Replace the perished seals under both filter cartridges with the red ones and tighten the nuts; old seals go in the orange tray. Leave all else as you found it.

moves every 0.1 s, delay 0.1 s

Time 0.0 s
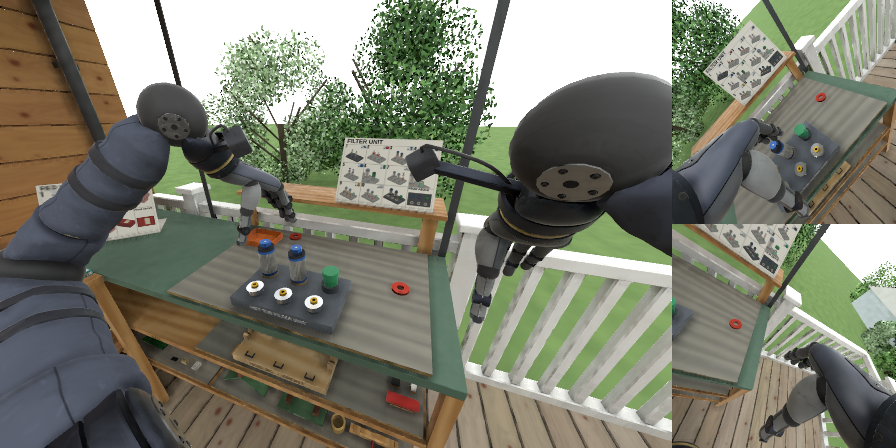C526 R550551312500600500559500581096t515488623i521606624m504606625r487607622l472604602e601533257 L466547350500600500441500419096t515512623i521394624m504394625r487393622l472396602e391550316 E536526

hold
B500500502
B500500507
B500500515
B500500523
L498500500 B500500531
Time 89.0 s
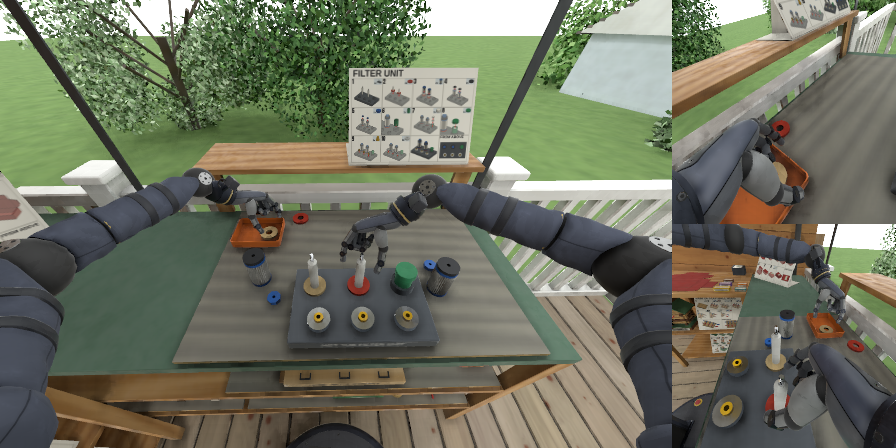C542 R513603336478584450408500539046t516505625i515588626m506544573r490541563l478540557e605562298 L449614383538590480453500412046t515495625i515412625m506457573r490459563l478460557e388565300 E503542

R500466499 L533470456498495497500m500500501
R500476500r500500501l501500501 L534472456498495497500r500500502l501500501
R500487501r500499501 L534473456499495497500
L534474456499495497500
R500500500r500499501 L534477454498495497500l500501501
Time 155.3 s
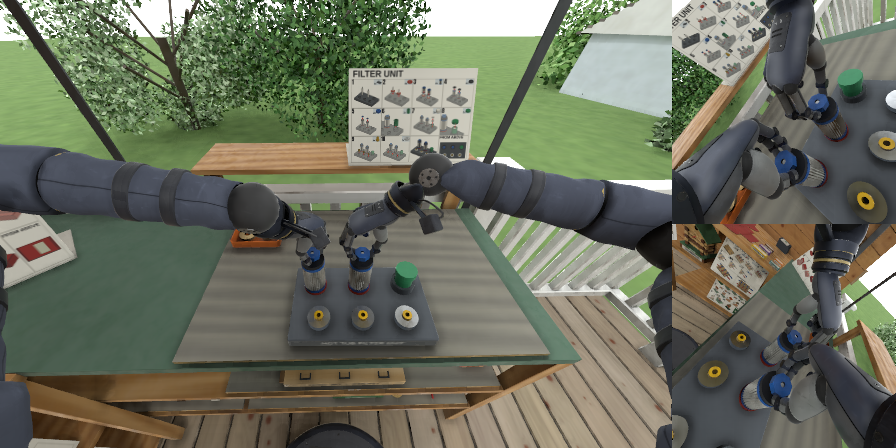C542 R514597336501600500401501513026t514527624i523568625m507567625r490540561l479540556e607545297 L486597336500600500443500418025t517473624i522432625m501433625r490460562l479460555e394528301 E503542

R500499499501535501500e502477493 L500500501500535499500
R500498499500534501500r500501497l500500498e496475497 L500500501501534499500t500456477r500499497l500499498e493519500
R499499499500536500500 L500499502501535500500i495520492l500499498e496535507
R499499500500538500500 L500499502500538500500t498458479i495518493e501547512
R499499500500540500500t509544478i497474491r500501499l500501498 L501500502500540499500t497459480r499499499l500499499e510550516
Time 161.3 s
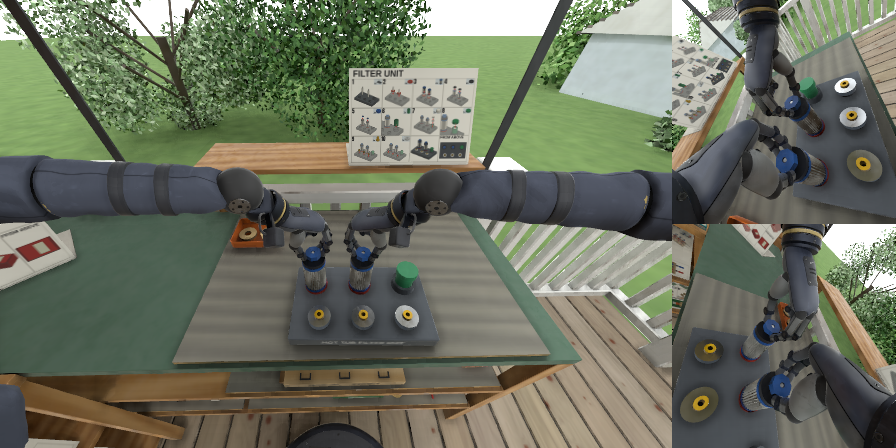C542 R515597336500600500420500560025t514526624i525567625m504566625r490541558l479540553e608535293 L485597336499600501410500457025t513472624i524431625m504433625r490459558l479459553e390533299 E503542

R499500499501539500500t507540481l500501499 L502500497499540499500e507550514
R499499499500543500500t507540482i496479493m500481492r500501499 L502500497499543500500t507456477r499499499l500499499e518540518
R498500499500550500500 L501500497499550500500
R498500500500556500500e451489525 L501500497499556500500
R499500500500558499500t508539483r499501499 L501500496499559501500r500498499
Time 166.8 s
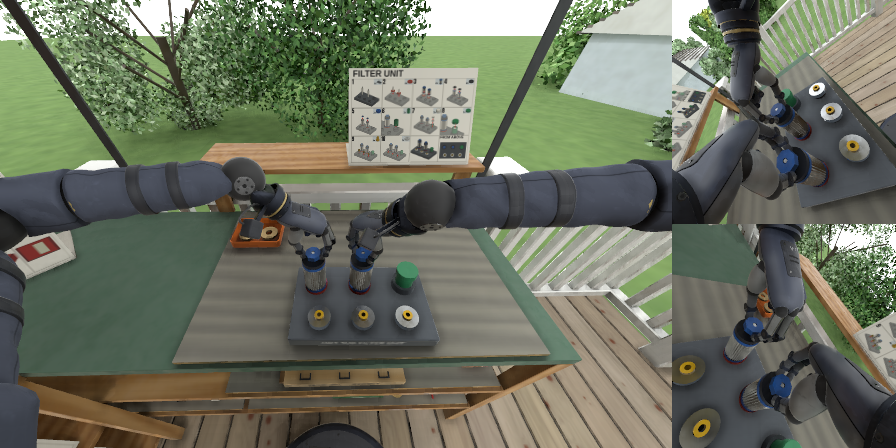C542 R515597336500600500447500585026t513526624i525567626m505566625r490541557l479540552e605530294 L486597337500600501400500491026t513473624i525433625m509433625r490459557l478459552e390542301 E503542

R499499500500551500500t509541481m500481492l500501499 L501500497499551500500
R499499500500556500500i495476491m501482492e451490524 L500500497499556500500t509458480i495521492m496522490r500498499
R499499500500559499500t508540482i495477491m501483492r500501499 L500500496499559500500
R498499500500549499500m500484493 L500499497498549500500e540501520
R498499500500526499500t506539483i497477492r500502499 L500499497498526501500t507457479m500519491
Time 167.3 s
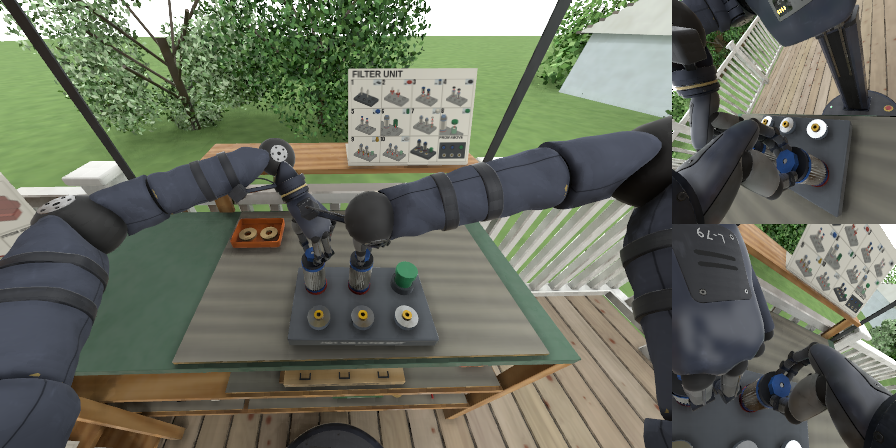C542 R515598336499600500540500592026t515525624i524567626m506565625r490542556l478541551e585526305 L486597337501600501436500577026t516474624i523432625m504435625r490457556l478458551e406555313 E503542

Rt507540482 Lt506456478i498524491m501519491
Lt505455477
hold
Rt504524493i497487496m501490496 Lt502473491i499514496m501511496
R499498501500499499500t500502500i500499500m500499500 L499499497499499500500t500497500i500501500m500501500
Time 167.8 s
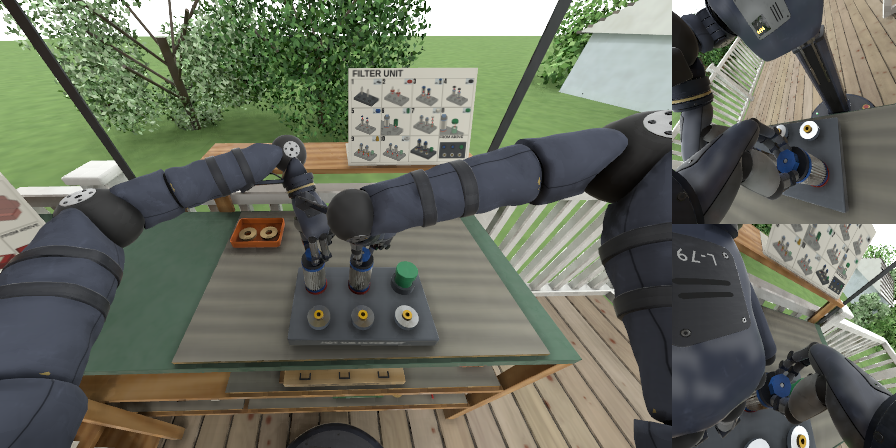C542 R515597336499600500552500586026t515525624i525567626m505565625r490543556l478541551e579526307 L486597337500600501447500585025t517474624i523432625m504435625r490457556l478458551e411554316 E503542

R498499501500497499500t500499500i500501500m500501500 L499499497499497500500t500501500i499499500m500499500
R498499500500495500500t500498500i500503500m499503500 L499500497499495501500t500502500i499497500m499498500
R499499500499484500500t501498500i500504500m500504500e514496494 L499500498499484501500t501502499i499496500m499497499
R500500500499463500500t501494500i500507500m500507500r500499502l500499501 L499500499499463501500t501506499i500493500m500493500r500501502l500501501
R500500499500448500500t501493499i499506499m501509500r500498503l500499503 L499500499500448500500t500506500i501495500m501492500r500502504l500501504
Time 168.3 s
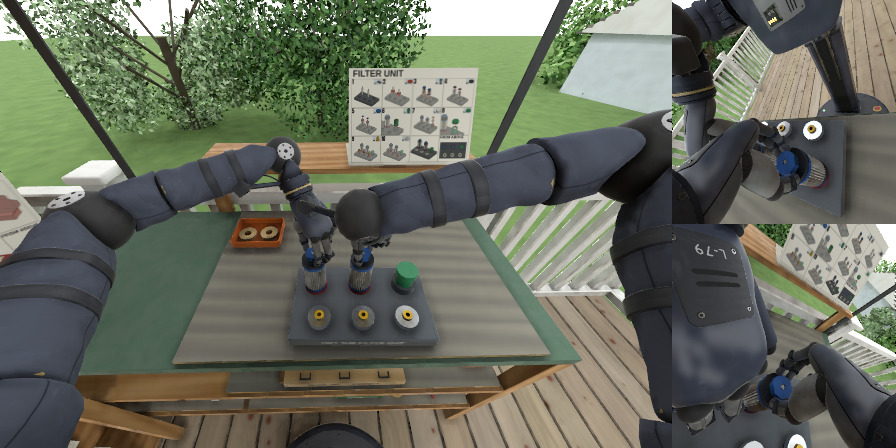C542 R514597336499600500534500594034t515521625i525571626m504569625r490543556l478541551e581525306 L486597336500600500431500573034t517479624i522428626m503432625r490457556l478458551e409554314 E503542

R501500498501444500500t500496499m501505500r500498507l501498506e549509477 L500499498500445500500t498504500m502494500r500503505l501502506e459492475
R502500499501447500500t500499500r500499504 L501499499500448499500t498500500i501500500m502497500r500501506l500501504e468481477
R501500500500455500500t500502500m501499500e530504481 L501499499500455499500r500500503e477470481
R501500501500461500500r500500502l500500502 L500499499500461499500r500500502l500500502e488461485
R500500501500464500500 L499499500500464499500t500499500r500500502e494463488
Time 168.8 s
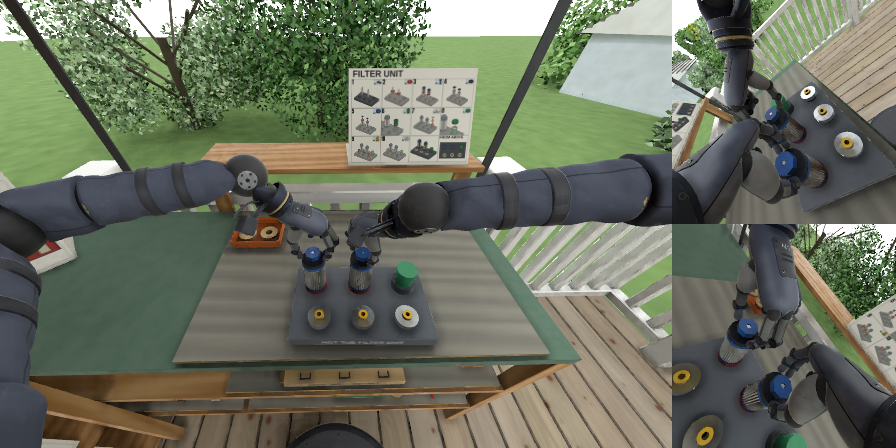C542 R514597336500600500445500583043t515517624i524576625m506576625r490541562l479539556e603528296 L486597336499600500401499489043t515483624i523425626m506425625r490459562l478460556e391547303 E503542

R501500500500465501500i500499500r500500502l500500502 L499500500500465499500
R501500501500466501500r500500502 L500500500500466500500r500500502l501500502e504479497
R500500501500467500500l501500502e506530504 L501500500500467500500r500500502e508480501
R500500501500464500500e503544509 L501500500500465500500
R501501500500460500500r500499501 L500500500499460500500l500501501
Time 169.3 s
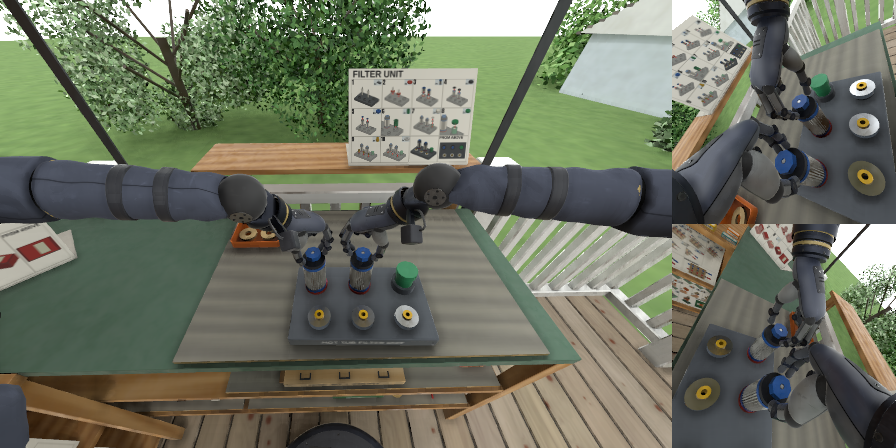C542 R514597336500600500406500533042t515518624i524575625m506575625r490541565l479539559e608536294 L486597336500600500427500432042t515482624i524425626m506425625r490460565l479460559e391532300 E503542

R501501500500457500500 L500499501500457500500
R499500500500452500500r500499501 L500500501500452500500e537488520
R499500500500445500500 L500500501500445500500
R500501501501441500500e455509526 L501500501500441501500e556490525
R500501501501441499500 L501500500499442501500e557493521
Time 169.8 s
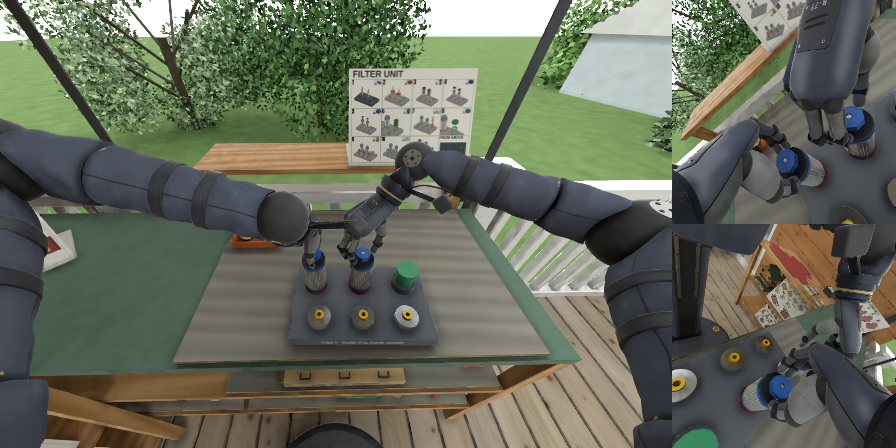C542 R514597336499600500416499446042t515518624i524575625m506575625r490540566l479539560e598551304 L486597336501600500508500400042t515482624i524425626m506425625r490460566l478461560e406526308 E503542

R500500500500458499500 L501500499500459501500
R499499499500482499500 L500500498500482501500
hold
hold
hold
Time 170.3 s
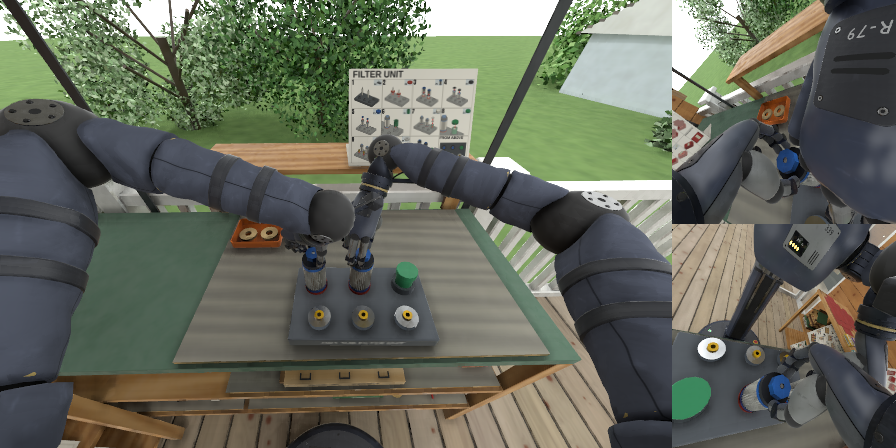C542 R514597336499600500451500413042t515518624i524575625m506575625r490540566l479539560e584552311 L486597336500600500553500416042t515482624i524425626m506425625r490460566l478461560e423525314 E503542

hold
R500501501500501500500t500505500i500495500m500495500 Lt500495500i500506500m500506500
R500501500500502500500t500511500i500489500m500488500 L500500500500501500500t500489500i500512500m500512500
R501500500500503500500i500489500m500488500 L500500500500503500500t500489500i500512500m500512500
R501500500500508500500t500501500i500499500m500499500 L501500500500508500500t500494501i500502500m501500500
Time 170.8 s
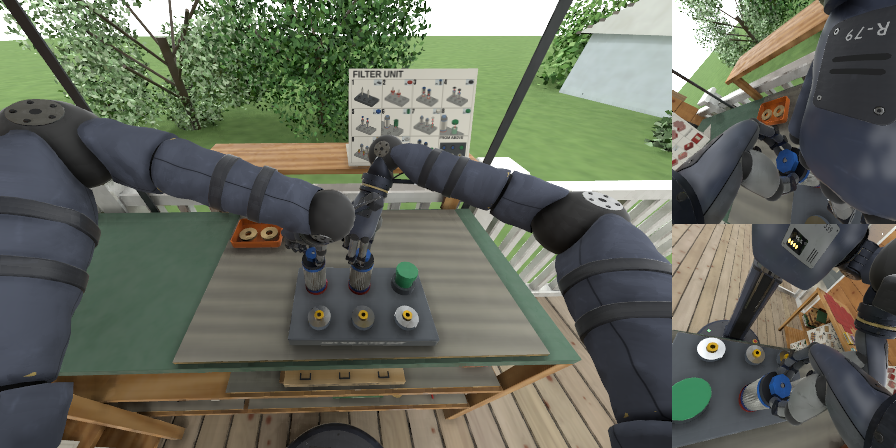C542 R514597336499600500449500414030t515524624i524569625m506568626r490540566l479539560e584552311 L486597336500600500552500415030t515476624i524430626m506431626r490460566l478461560e423525314 E503542

R501500500500528500500t501516496i498494498m500494497r500500498l500500499 L501501499499528500500t501490497i499507497m500504497r500500499l500500499
R501501500500548500500t504534487i497485495m499486493r500500497l500500497e541497481 L501501499499548500500t503472489i498516494m500513493r500500497l501500497e455503484
R501500500500556500500t507544479i497478492m499479490 L501500499500557500500t505458479i497525491m499522490
R501499499500557500500r500500497l501500497e541487474 L501499498501557499500t505458479r500500497l501499497e448511476
R500499499500551501500t507543479i497475491m499477490r500500497l501501497e532479476 L501499499501551499500t505457479i496526491m499524490r500500497l501499497e458507477
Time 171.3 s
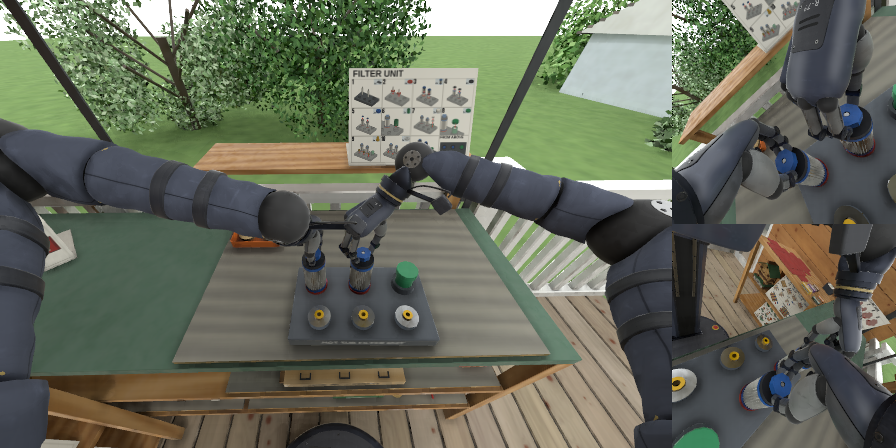C542 R515597337501600500405501468026t514527623i524568625m506567625r490540563l479539557e598551304 L486598336499600499484499401026t515473624i525432625m505432624r490460563l479461557e407527308 E503542

R500499499500544502500 L501499499500544499500m500524490e472502481
R500499499500540501500t507544478r500500497l500500498 L501499499499540500500r500500497l500500498
R500499499500538501500l500500498e506473489 L500499500500537499500t506457478r500500497l500500498
R499499499500535501500i495475491r500501497l500500498 L501499499500535499500
R499499498501534500500e494474497 L501499499501535499500t506457478i495522491m501522490r500499497l500499498
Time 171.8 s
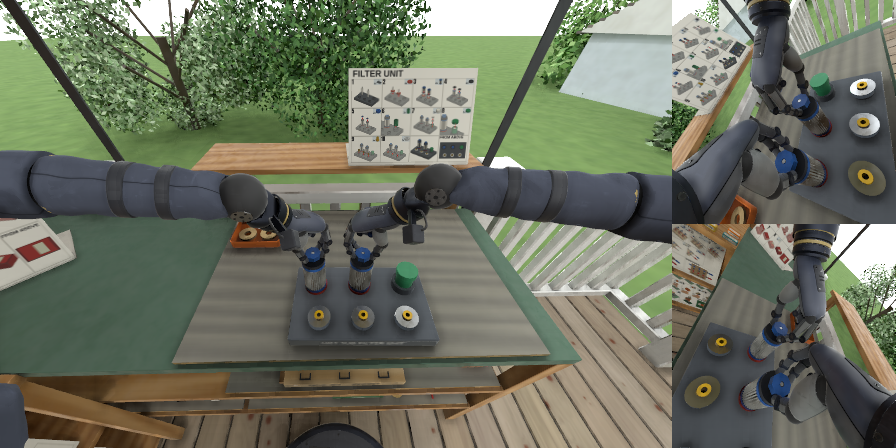C542 R515597336500600500411500545024t514527624i526568625m503564624r490540559l479540553e609538294 L486597336500600499419500441024t515473624i526434625m504433625r490460559l479460553e392529299 E503542

R499499499500535500500m503482491r500501498l500501498 L501499499500536499500e495534506
R499499499500537500500 L501499499500538500500t506459480i495521492m502521491e500549512
R498499499500539500500 L501499499500539500500e508551515
R498499499500543500500i497474490r499501499l500501499 L501499499500543500500t505460481i496521492m502520491r499499499l500499499e518540518
R498499499500550500500 L501499498500550500500t504460481m499519491
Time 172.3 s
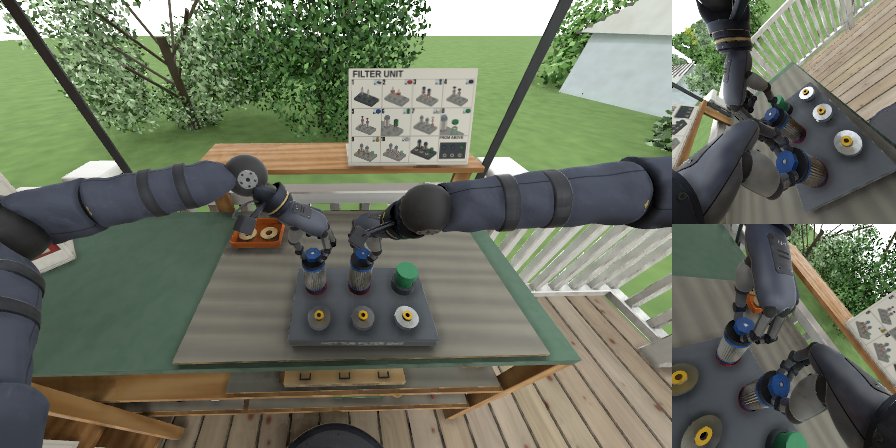C542 R515598336499600499460500591025t514527624i524568625m506565624r490541557l478541551e603529295 L486598336500600500400500507025t516474624i525434625m506433625r490459557l479459552e391548303 E503542

R497499500500556500500e450488524 L501499498500556500500t504461482i496520493r499498499
R497499500500559499500t509543478m499481491r500502499 L501500498499559500500
R497499500500550499500t510543479i496477491m499482492 L501499498499551500500t503460482m501518492e543496522
R498499501501527499500t511542480 L501499498499529501500
R499499501501509499500 L501499498500510501500
